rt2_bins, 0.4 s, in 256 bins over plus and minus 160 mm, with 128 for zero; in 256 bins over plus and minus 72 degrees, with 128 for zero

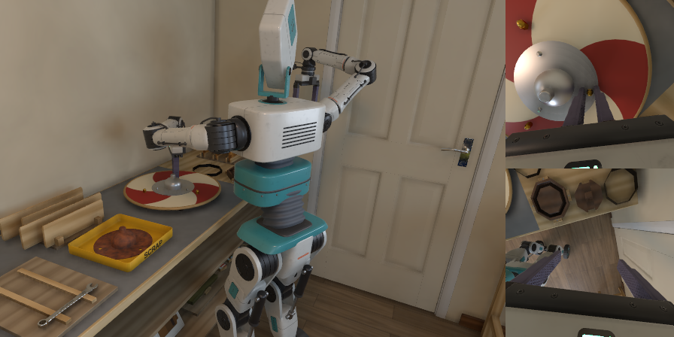R 316 -478 359, 0 0 -100, 0 -100 0, 128. L 569 98 44, 0 0 -100, 92 -38 0, 20. Base. Camera -810 904 684, 68 -64 -35, -67 -74 5

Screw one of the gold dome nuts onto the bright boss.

0 128 128 128 128 128 128 0 128 128 128 128 128 163 255 128 128 128
